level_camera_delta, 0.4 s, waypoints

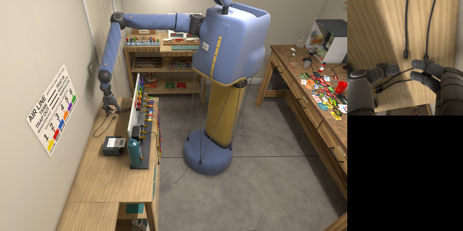R -474 1176 1281, 2 100 9, -95 -1 31, 24, tips 0 -24 158, 15 22 160, -15 22 160. Base. Camera 2076, 0 69 73, 100 0 0

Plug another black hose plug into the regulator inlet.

R493526482500500499492t500504498i500496498m500496498 B500500500
